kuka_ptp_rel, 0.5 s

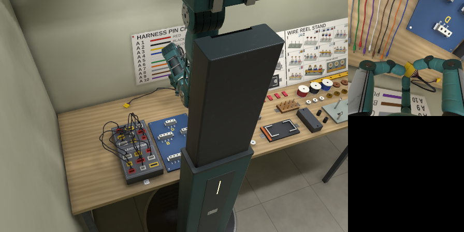R joints 3 -3 102 -34 -99 -93, 357 -60 897, 1 11 -99, 10 99 11, 23, tips 0 -10 130, 22 13 137, -21 12 137. Torso joints 835. Base. Camera -630 386 1924, 61 -26 -75, -38 -93 2

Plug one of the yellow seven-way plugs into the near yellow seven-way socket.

GRIP(8.3)
